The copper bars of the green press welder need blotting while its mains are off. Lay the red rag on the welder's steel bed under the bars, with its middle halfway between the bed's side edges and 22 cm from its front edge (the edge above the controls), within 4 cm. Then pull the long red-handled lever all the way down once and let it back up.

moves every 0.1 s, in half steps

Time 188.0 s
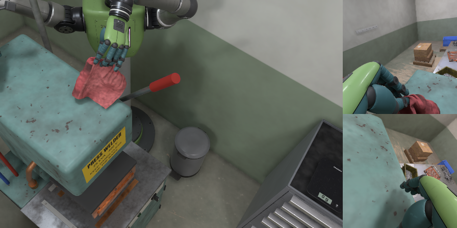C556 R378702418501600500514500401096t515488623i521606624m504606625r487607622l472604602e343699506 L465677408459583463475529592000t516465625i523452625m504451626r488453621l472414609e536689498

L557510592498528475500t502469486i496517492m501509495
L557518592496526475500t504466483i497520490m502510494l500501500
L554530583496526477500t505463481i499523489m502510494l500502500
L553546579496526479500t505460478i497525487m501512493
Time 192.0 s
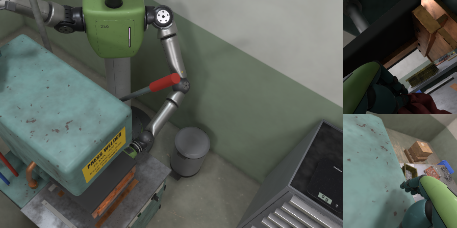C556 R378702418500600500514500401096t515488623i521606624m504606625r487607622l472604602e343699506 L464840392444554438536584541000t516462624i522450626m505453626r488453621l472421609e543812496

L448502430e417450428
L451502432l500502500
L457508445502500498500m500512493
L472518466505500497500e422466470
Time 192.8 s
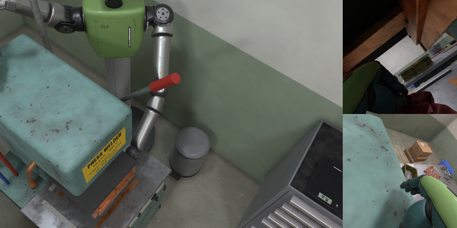C556 R379702418500600500514500401096t515488623i521606624m504606625r487607622l472604602e343699506 L450848375447563443542578547000t516462624i522449626m504453625r488453621l472426609e516799480

L503534509510500492500
L501518504505500495500l500502500
Lt504463479i496525487
Lt503469485i497521490m501509495
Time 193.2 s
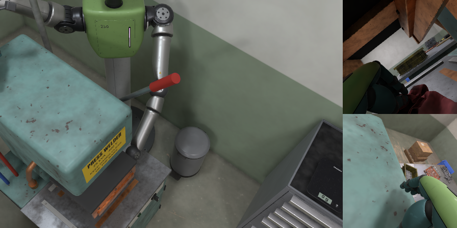C556 R379702418500600500514500401096t515488623i521606624m504606625r487607622l472604602e343699506 L450853376450567446545574550000t516462624i522449626m504453625r488453621l473428609e515799480

Lt502477491i497517493m501507497l500501500
Lt501482493i498515494m501505497
Lt501483493i498514494
L500496500t499493497i497503499m501495500r499490502l500497500
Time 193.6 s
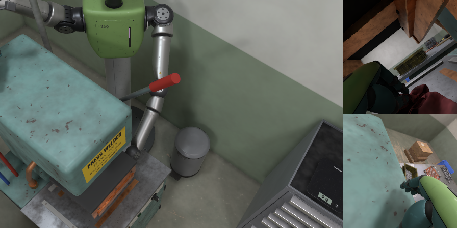C556 R378702418500600500514500401096t515488623i521606624m504606625r487607622l472604602e343699506 L450853376450567446545574550000t517462624i525450626m503453625r488453621l472429609e516799480

L500490502t498512500i498485501m500480501r499476502l500492500
L502488500t498523500i498471500m500470500r499472501l500489500
L502490500t499525501i499474500m501478500r501476499
L500490502t500515500i499482499m501485499r501488498
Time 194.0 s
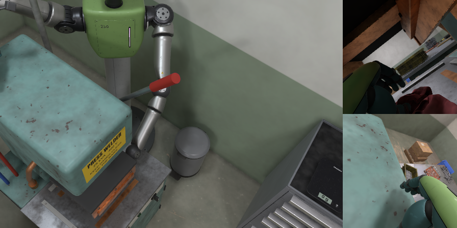C556 R378702418500600500514500401096t515488623i521606624m504606625r487607622l472604602e343699506 L450851376450567446545574550040t515481625i522426626m504426626r487425623l472419609e519798480

L501486504498500502500r501495499
L509474508495500505500
L516464515493500507500r500499500
L526460527493500507500
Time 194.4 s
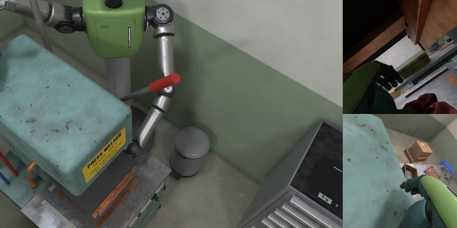C556 R378702418500600500514500401096t515488623i521606624m504606625r487607622l472604602e343699506 L452846378448564443543577547052t515487624i521419626m504420625r488420622l472418609e527799481

L537462541
L553472556500498500500
L564480571505496497500
L567484577507498495500
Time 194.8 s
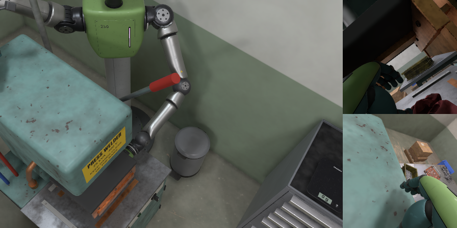C556 R378702418501600500514500401096t515488623i521606624m504606625r487607622l472604602e343699506 L461840388449563442542577548052t515487624i521419626m504420625r488419622l472418609e548805492

L567484579505498495500
L565486577505498495500
L564488575507498495500
L561488570507498495500
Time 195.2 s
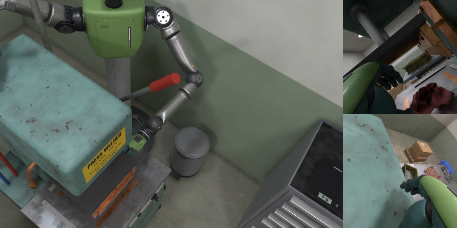C556 R378702418501600500514500401096t515488623i521606624m504606625r487607622l472604602e343699506 L478836407454569444544573553052t515487624i521419626m504420625r488419622l472418609e564810510

L552490560507500495500
L538492546505500497500
L525494529
L512498514
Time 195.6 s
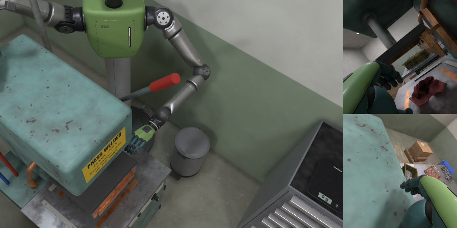C556 R378702418501600500514500401096t515488623i521606624m504606625r487607622l472604602e343699506 L487834417456572446546570555052t515487624i521419626m504420625r488419622l472418609e573809520

hold
L500502500
hold
L500496500t500503500i500497500m500496500r500497500l500496500
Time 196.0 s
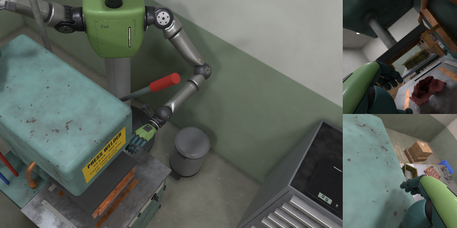C556 R378702418500600500514500401096t515488623i521606624m504606625r487607622l472604602e343699506 L487834418456572446546570555052t515487624i521419626m504420625r488419622l472418609e574809521

L504482499500500498500t500508500i500493500m500492500r500492500l500492499e509486496
L511466498496500497500t500507500e520472491
L519444497494502497500e530456489
L525422494493504495500e537440486
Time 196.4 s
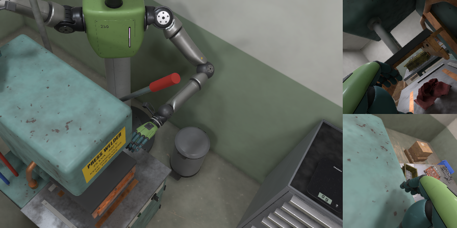C556 R378702418500600500514500401096t515488623i521606624m504606625r487607622l472604602e343699506 L489829418456571445547570554066t515494624i521413626m504413625r488412622l472410609e578803519

L527410495491506492500e542426483
L529402495491506492500
L532400494491506494500
L532398494491506494500
